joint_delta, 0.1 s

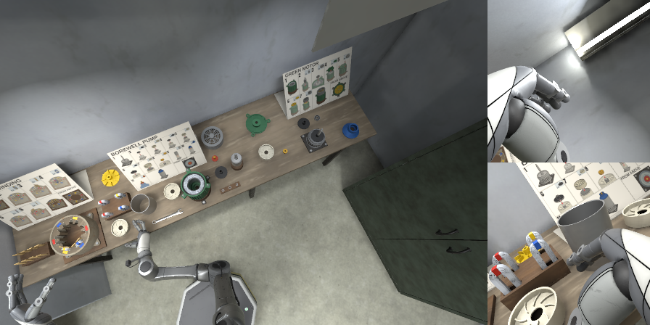R joints 23 10 -56 84 -41 -65 151, 666 21 69, 69 52 -50, 60 -80 0, 104, tips 9 -10 133, 25 110 136, 6 113 136, -11 43 71. L joints 52 64 -21 144 -163 87 -23, 586 179 553, 78 -62 7, -62 -78 1, 104, tips 9 10 133, 25 -112 135, 7 -113 135, -11 -113 131. Torso joints 813. Base. Camera 318 -464 1436, 24 -15 -96, -56 -83 -1

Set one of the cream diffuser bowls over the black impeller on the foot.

R532469501408493535537500t500500500i500502500m500500500r500500500 L500500500500500500500500 B500500500
